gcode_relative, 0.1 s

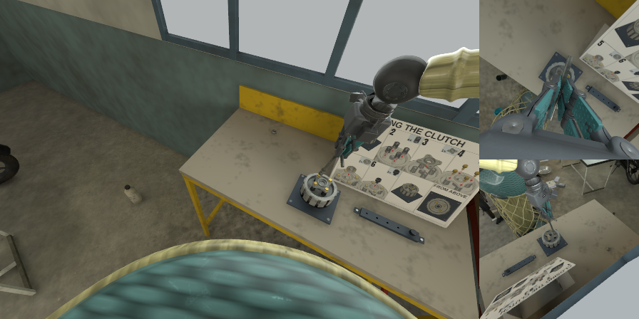R 567 -221 293, 14 7 -99, -4 -100 -7, 8. Base. Camera 125 11 728, 63 10 -77, 16 -99 0

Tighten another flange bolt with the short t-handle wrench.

G91 G1 X-4.2 Y-1.8 Z-2.6 A1.1 B-1.9 C0.0 S0.4
